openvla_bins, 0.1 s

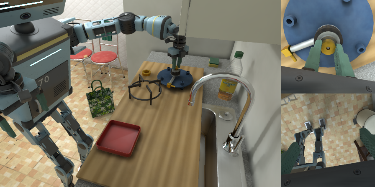R -345 80 564, 2 79 62, -41 57 -71, 110. L 210 -161 1072, 1 78 62, 88 -30 37, 24. Base. Camera 669, -2 -79 -62

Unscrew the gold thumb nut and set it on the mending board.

128 128 128 128 128 128 255 128 128 128 127 95 101 0 128 128 128
